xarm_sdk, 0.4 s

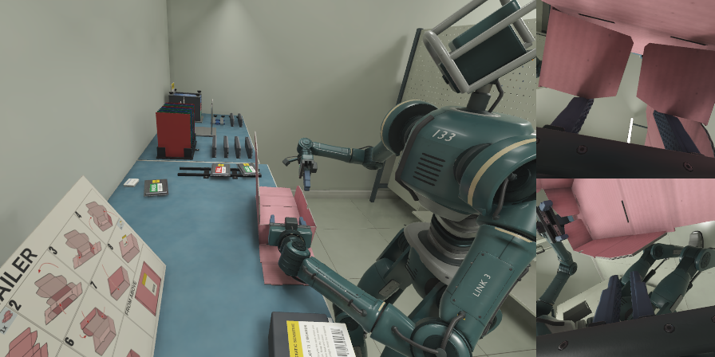R 322 -337 67, -3 85 -53, -5 -53 -85, 14. L 423 -50 83, 1 -99 -15, 100 1 0, 76. Base. Camera 520 658 532, -4 -91 -41, -100 0 9
right.set_servo_cartesian([322.4, -337.0, 67.2, -122.0, 3.1, 0.0])
right.set_gripper_position(106)
left.set_servo_cartesian([423.4, -50.4, 83.0, -179.7, 81.7, 90.6])
left.set_gripper_position(585)
base.move(0.0, 0.0, 0.0)

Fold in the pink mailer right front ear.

right.set_servo_cartesian([329.9, -339.5, 54.1, -121.9, 0.2, 2.3])
left.set_servo_cartesian([423.1, -49.1, 74.2, -177.3, 80.9, 93.0])
left.set_gripper_position(588)
base.move(0.1, 0.0, 0.0)
